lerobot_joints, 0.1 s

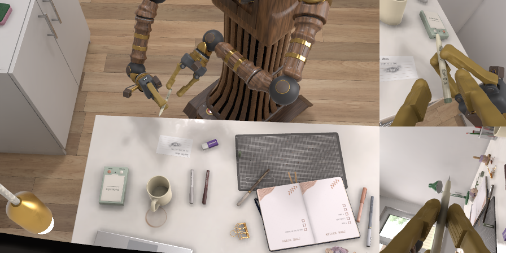R joints 81 -5 23 42 -90 74 -50, 585 95 167, 15 97 19, -6 20 -98, 8. L joints 67 31 93 122 7 92 136, 518 87 190, 87 2 -49, 38 -66 65, 32. Torso joints 382. Camera 983 791 1484, -28 -38 -88, -75 65 -5
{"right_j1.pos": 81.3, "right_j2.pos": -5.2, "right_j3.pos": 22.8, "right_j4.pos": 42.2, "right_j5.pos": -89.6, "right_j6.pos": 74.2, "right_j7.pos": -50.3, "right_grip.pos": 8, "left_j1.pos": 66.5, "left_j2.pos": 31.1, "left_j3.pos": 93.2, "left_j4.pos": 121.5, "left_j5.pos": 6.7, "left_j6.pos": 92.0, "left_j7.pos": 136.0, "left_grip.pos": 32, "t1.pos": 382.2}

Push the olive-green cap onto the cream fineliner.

{"right_j1.pos": 81.3, "right_j2.pos": -5.3, "right_j3.pos": 22.8, "right_j4.pos": 42.1, "right_j5.pos": -89.6, "right_j6.pos": 74.1, "right_j7.pos": -50.4, "right_grip.pos": 0, "left_j1.pos": 67.2, "left_j2.pos": 35.5, "left_j3.pos": 93.6, "left_j4.pos": 129.1, "left_j5.pos": 11.4, "left_j6.pos": 97.6, "left_j7.pos": 134.3, "left_grip.pos": 37, "t1.pos": 382.2}
